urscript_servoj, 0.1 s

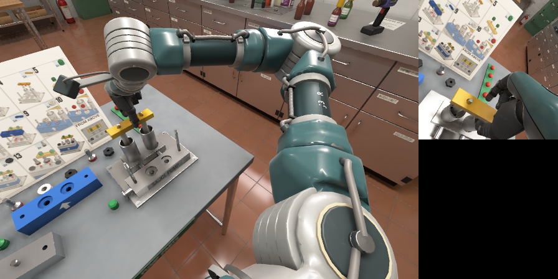R joints 104 63 -90 124 69 -82 66, 502 -186 1019, 0 0 -100, 100 -7 0, 23, tips 15 20 124, 15 73 126, 6 43 73, -10 40 63, -21 39 57. Torso joints 627. Base. Head -47 49. Camera 107 -62 1346, 45 -48 -75, -73 -69 0
servoj([1.8228, 1.1021, -1.5680, 2.1647, 1.1986, -1.4242, 1.1572])
rq_move(194)
set_thumb([0.015, 0.020, 0.124])
set_index([0.015, 0.073, 0.126])
set_middle([0.006, 0.043, 0.073])
set_ring([-0.010, 0.040, 0.063])
set_little([-0.021, 0.039, 0.057])
set_torso([0.627])
set_base([0.000, 0.000, 0.0000])
set_head([-0.8145, 0.8466])

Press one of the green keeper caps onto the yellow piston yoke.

servoj([1.8700, 1.0226, -1.5369, 2.1896, 1.2426, -1.5213, 1.2156])
rq_move(198)
set_thumb([0.015, 0.021, 0.124])
set_middle([0.006, 0.044, 0.074])
set_ring([-0.010, 0.040, 0.064])
set_little([-0.021, 0.039, 0.058])
